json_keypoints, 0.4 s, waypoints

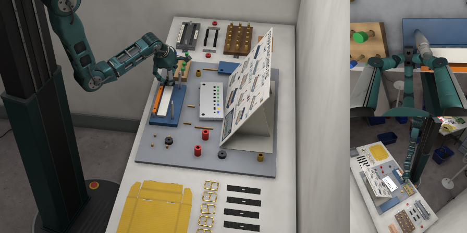R 272 345 54, 2 5 -100, -28 -96 -5, 14, tips 0 -16 152, 13 8 152, -13 7 151. Base. Camera 965 -1134 1358, -30 67 -68, 92 40 -2
{"arm": {"points": [268.9, 339.6, 173.3, 276.4, 361.5, 54.4, 266.7, 328.8, 52.6], "thumb": [0.0, -15.9, 151.7], "index": [13.5, 7.8, 151.6], "middle": [-12.7, 7.4, 151.1]}, "base": [0.0, 0.0, 0.000]}

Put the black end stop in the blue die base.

{"arm": {"points": [268.8, 339.4, 177.6, 276.5, 361.7, 58.7, 266.6, 328.5, 56.9], "thumb": [0.0, -17.1, 151.8], "index": [14.6, 7.9, 151.6], "middle": [-13.8, 7.4, 151.1]}, "base": [0.1, 0.0, 0.000]}
